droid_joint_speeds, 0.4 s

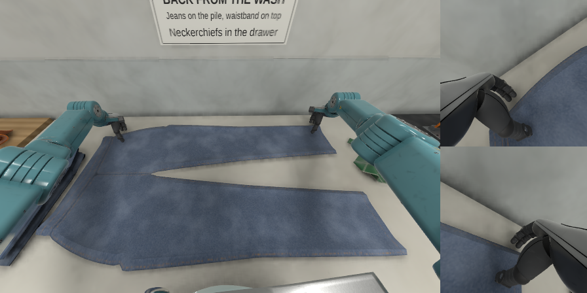R joints 80 31 -65 14 -115 42 -169, 683 -521 844, 0 1 -100, 90 -45 0, 63, tips 15 8 125, 21 86 125, 4 86 125. L joints 75 22 -38 25 39 -49 8, 723 387 844, 0 0 -100, -98 -20 0, 64, tips 15 -8 125, 21 -86 126, 4 -86 125. Torso joints 278. Base. Head -6 48. Camera 158 -8 1331, 67 -7 -74, -11 -99 0

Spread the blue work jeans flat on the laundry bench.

[0.01, -0.04, -0.18, -0.08, 0.18, -0.07, -0.03, 0.34, 0.000, 0.000, 0.000, 0.000, 0.000, 0.000, 0.000, 0.000, 0.000, 0.00, -0.02, 0.00, -0.05, 0.00, 0.05, 0.00, 0.33, 0.000, 0.000, 0.000, 0.000, 0.000, 0.000, 0.000, 0.000, 0.000, 0.002, 0.000, 0.000, 0.000, 0.00, 0.00]
